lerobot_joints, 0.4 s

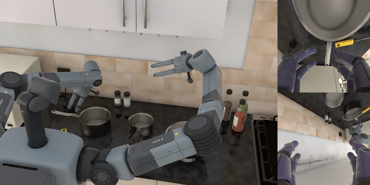R joints -15 116 13 86 -16 48 29, 735 -368 456, 64 58 -50, -67 74 0, 151, tips 22 -87 176, 22 87 176, -22 87 176, -22 -87 176. L joints 102 18 -112 73 91 -98 54, 745 161 143, -1 44 -90, -100 -4 0, 45, tips 22 32 176, 22 -33 176, -22 -33 176, -22 32 176. Torso joints 693. Camera -757 -524 1274, 82 17 -55, 20 -98 0
{"right_j1.pos": -15.0, "right_j2.pos": 115.6, "right_j3.pos": 12.9, "right_j4.pos": 85.8, "right_j5.pos": -15.9, "right_j6.pos": 48.0, "right_j7.pos": 28.7, "right_grip.pos": 100, "right_thumb_x.pos": 22.1, "right_thumb_y.pos": -87.5, "right_thumb_z.pos": 176.0, "right_index_x.pos": 22.1, "right_index_y.pos": 87.3, "right_index_z.pos": 176.0, "right_middle_x.pos": -22.1, "right_middle_y.pos": 87.3, "right_middle_z.pos": 176.0, "right_ring_x.pos": -22.1, "right_ring_y.pos": -87.3, "right_ring_z.pos": 176.0, "left_j1.pos": 101.9, "left_j2.pos": 17.6, "left_j3.pos": -111.5, "left_j4.pos": 72.8, "left_j5.pos": 91.0, "left_j6.pos": -97.5, "left_j7.pos": 54.0, "left_grip.pos": 30, "left_thumb_x.pos": 22.1, "left_thumb_y.pos": 32.1, "left_thumb_z.pos": 175.8, "left_index_x.pos": 22.1, "left_index_y.pos": -32.6, "left_index_z.pos": 175.8, "left_middle_x.pos": -22.1, "left_middle_y.pos": -32.6, "left_middle_z.pos": 175.8, "left_ring_x.pos": -22.1, "left_ring_y.pos": 32.4, "left_ring_z.pos": 175.8, "t1.pos": 692.5}

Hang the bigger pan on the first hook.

{"right_j1.pos": -15.3, "right_j2.pos": 115.6, "right_j3.pos": 13.0, "right_j4.pos": 85.6, "right_j5.pos": -15.7, "right_j6.pos": 48.0, "right_j7.pos": 28.5, "right_grip.pos": 100, "right_thumb_x.pos": 22.1, "right_thumb_y.pos": -87.4, "right_thumb_z.pos": 176.0, "right_index_x.pos": 22.1, "right_index_y.pos": 87.2, "right_index_z.pos": 176.1, "right_middle_x.pos": -22.1, "right_middle_y.pos": 87.2, "right_middle_z.pos": 176.1, "right_ring_x.pos": -22.1, "right_ring_y.pos": -87.2, "right_ring_z.pos": 176.1, "left_j1.pos": 100.8, "left_j2.pos": 21.1, "left_j3.pos": -112.1, "left_j4.pos": 78.8, "left_j5.pos": 89.5, "left_j6.pos": -96.0, "left_j7.pos": 57.1, "left_grip.pos": 22, "left_thumb_x.pos": 22.1, "left_thumb_y.pos": 27.4, "left_thumb_z.pos": 175.8, "left_index_x.pos": 22.1, "left_index_y.pos": -27.8, "left_index_z.pos": 175.8, "left_middle_x.pos": -22.1, "left_middle_y.pos": -27.8, "left_middle_z.pos": 175.8, "left_ring_x.pos": -22.1, "left_ring_y.pos": 27.7, "left_ring_z.pos": 175.8, "t1.pos": 692.5}
